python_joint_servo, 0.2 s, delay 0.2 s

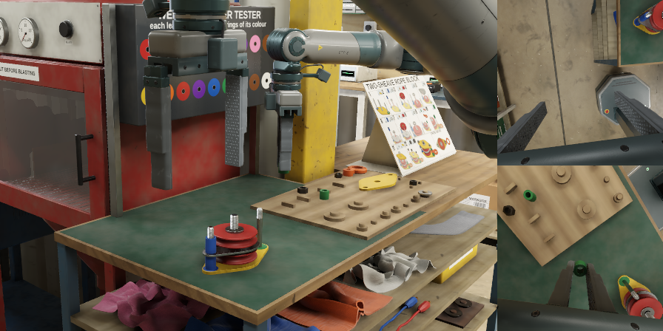R joints 92 30 -88 95 -89 93 23, 634 -136 142, 0 -1 -100, -67 74 -1, 23. L joints -10 116 23 126 118 -85 42, 409 418 282, 0 0 -100, 0 -100 0, 128. Torso joints 734. Base. Camera -68 985 474, 56 -79 -25, -81 -58 2
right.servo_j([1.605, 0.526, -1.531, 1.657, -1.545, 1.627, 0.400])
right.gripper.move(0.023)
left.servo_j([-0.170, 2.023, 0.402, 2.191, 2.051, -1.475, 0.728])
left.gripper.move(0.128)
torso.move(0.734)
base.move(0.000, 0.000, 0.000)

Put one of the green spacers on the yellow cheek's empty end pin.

right.servo_j([1.605, 0.301, -1.538, 1.655, -1.541, 1.610, 0.370])
right.gripper.move(0.014)
left.servo_j([-0.169, 2.023, 0.403, 2.190, 2.053, -1.476, 0.728])
